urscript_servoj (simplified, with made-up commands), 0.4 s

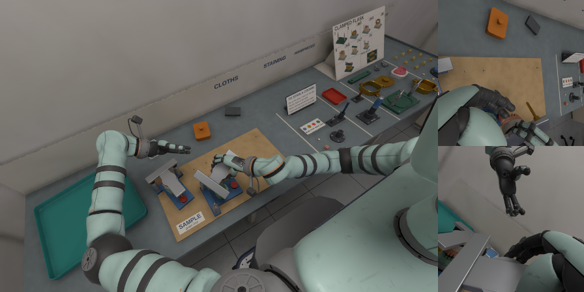R joints 30 16 -59 115 10 -76 85, 393 90 193, 32 39 -86, 85 28 45, 47, tips 12 10 104, 21 69 105, 5 69 105. L joints 51 50 -38 73 153 -106 95, 471 172 298, -59 -80 -8, -44 24 86, 66, tips 13 0 104, 20 -78 105, 5 -78 105. Torso joints 395. Base. Camera 63 234 827, 54 -25 -80, -50 -86 -8
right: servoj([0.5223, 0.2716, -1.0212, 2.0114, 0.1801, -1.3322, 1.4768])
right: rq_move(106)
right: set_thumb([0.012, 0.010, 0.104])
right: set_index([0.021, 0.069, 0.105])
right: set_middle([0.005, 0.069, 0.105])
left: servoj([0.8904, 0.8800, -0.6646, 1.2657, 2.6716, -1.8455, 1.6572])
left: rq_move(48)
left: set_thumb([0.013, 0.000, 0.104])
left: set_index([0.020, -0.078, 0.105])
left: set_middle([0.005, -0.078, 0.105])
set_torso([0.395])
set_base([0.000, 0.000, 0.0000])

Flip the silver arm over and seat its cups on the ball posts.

right: servoj([0.4256, 0.2068, -0.9339, 1.9966, 0.2122, -1.3258, 1.6000])
right: rq_move(154)
right: set_thumb([0.016, 0.049, 0.091])
right: set_index([0.019, 0.049, 0.101])
right: set_middle([0.005, 0.052, 0.101])
left: servoj([0.8892, 0.8798, -0.6645, 1.2668, 2.6705, -1.8445, 1.6567])
left: rq_move(47)
left: set_thumb([0.012, 0.001, 0.104])
